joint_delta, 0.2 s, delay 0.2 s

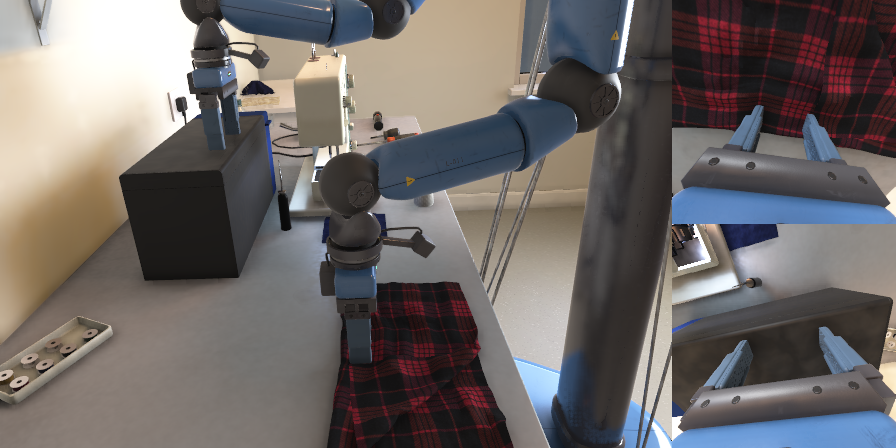R joints -22 38 65 0 -103 22, 606 1 218, 0 0 -100, 0 100 0, 94. L joints 23 -8 92 0 -85 -21, 353 330 14, -1 0 -100, -3 100 0, 56. Torso joints 765. Camera 312 901 449, 10 -90 -42, -99 -8 -6

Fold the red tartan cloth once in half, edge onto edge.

R500500501500499500500 L519454533459409482500
